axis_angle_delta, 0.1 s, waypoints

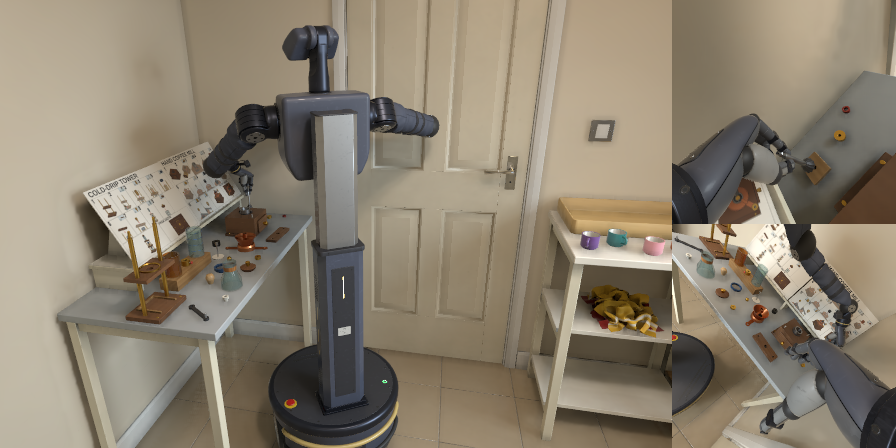R 360 -110 1047, 0 0 -100, 18 98 0, 96, tips 15 -12 123, 21 106 124, 4 106 125, -13 107 122, -28 104 102. L 677 208 891, 0 0 -100, -70 72 -1, 0, tips 15 -36 124, 16 -54 126, 6 -44 66, -9 -40 58, -21 -40 53. Base. Camera -1477 403 1541, 89 -26 -36, -29 -96 -3

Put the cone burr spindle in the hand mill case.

right position: 0.0 0.0 0.0; rotation: 0.27 -0.96 0.11 0.2; index: 0.0 0.0 0.0
left position: 0.0 0.0 0.1; rotation: -0.23 0.95 -0.22 0.1; thumb: 0.1 -1.0 -0.3; index: 0.2 1.0 -0.3; middle: 0.0 0.0 -0.3; ring: -0.1 -0.1 -0.2; little: 0.0 -0.1 -0.2
base: 0.0 0.0 0.0
